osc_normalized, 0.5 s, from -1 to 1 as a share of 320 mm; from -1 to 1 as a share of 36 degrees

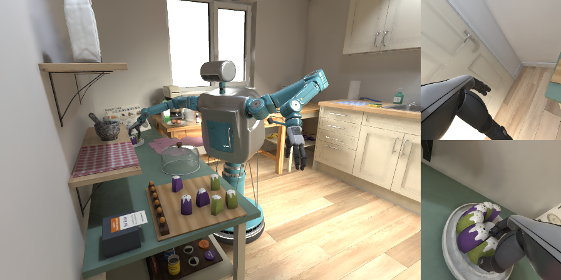R 293 -784 65, -1 2 -100, 56 -83 -2, 41, tips 15 19 124, 24 75 125, 6 75 126. L 350 530 210, 0 0 -100, -73 -68 0, 96, tips 15 12 123, 21 -106 124, 4 -106 125. Base. Camera 1170 808 556, -72 -63 -30, -65 76 -2

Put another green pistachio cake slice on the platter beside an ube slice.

[0.001, -0.001, -0.022, 0.000, 0.000, 0.000, 0.06, -0.003, -0.036, 0.007, 0.002, 0.022, 0.003, 0.001, 0.022, 0.003, 0.000, 0.000, 0.000, 0.000, 0.000, 0.000, -1.00, 0.000, 0.000, 0.000, 0.000, 0.000, 0.000, 0.000, 0.000, 0.000, 0.000, 0.000, 0.000]
